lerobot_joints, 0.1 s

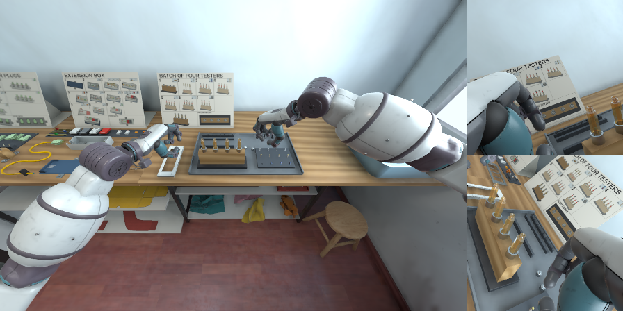R joints 94 52 -62 115 67 -67 19, 714 -131 140, 1 1 -100, 77 64 2, 4, tips 24 40 134, 27 76 136, 9 54 93. L joints 39 42 -7 128 37 -50 32, 703 218 134, 45 -40 -80, -85 7 -52, 10, tips 24 -36 133, 26 -80 135, 9 -54 92. Torso joints 393. Base. Head 0 45. Camera 231 0 546, 71 0 -71, 0 -100 0
{"right_j1.pos": 94.4, "right_j2.pos": 52.0, "right_j3.pos": -61.9, "right_j4.pos": 114.7, "right_j5.pos": 66.9, "right_j6.pos": -66.6, "right_j7.pos": 18.7, "right_grip.pos": 4, "right_thumb_x.pos": 23.8, "right_thumb_y.pos": 40.4, "right_thumb_z.pos": 133.6, "right_index_x.pos": 26.9, "right_index_y.pos": 75.9, "right_index_z.pos": 135.7, "right_middle_x.pos": 8.5, "right_middle_y.pos": 54.3, "right_middle_z.pos": 92.7, "left_j1.pos": 38.6, "left_j2.pos": 42.1, "left_j3.pos": -6.9, "left_j4.pos": 127.8, "left_j5.pos": 37.2, "left_j6.pos": -50.3, "left_j7.pos": 31.8, "left_grip.pos": 9, "left_thumb_x.pos": 23.8, "left_thumb_y.pos": -36.3, "left_thumb_z.pos": 133.2, "left_index_x.pos": 26.5, "left_index_y.pos": -80.0, "left_index_z.pos": 135.2, "left_middle_x.pos": 8.7, "left_middle_y.pos": -54.2, "left_middle_z.pos": 92.4, "t1.pos": 393.4, "forward.pos": 0.0, "left.pos": 0.0, "turn_left.pos": 0.0, "pan.pos": 0.0, "tilt.pos": 45.0}

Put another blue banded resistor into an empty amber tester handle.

{"right_j1.pos": 90.1, "right_j2.pos": 55.2, "right_j3.pos": -62.2, "right_j4.pos": 114.0, "right_j5.pos": 66.0, "right_j6.pos": -62.3, "right_j7.pos": 15.2, "right_grip.pos": 4, "right_thumb_x.pos": 23.9, "right_thumb_y.pos": 39.9, "right_thumb_z.pos": 133.6, "right_index_x.pos": 26.9, "right_index_y.pos": 75.9, "right_index_z.pos": 135.7, "right_middle_x.pos": 8.5, "right_middle_y.pos": 54.4, "right_middle_z.pos": 92.2, "left_j1.pos": 38.6, "left_j2.pos": 42.1, "left_j3.pos": -6.9, "left_j4.pos": 127.8, "left_j5.pos": 37.1, "left_j6.pos": -50.4, "left_j7.pos": 31.8, "left_grip.pos": 9, "left_thumb_x.pos": 23.9, "left_thumb_y.pos": -35.8, "left_thumb_z.pos": 133.2, "left_index_x.pos": 26.5, "left_index_y.pos": -80.0, "left_index_z.pos": 135.1, "left_middle_x.pos": 8.0, "left_middle_y.pos": -54.0, "left_middle_z.pos": 92.0, "t1.pos": 393.3, "forward.pos": 0.1, "left.pos": 0.1, "turn_left.pos": 0.0, "pan.pos": 0.0, "tilt.pos": 45.0}
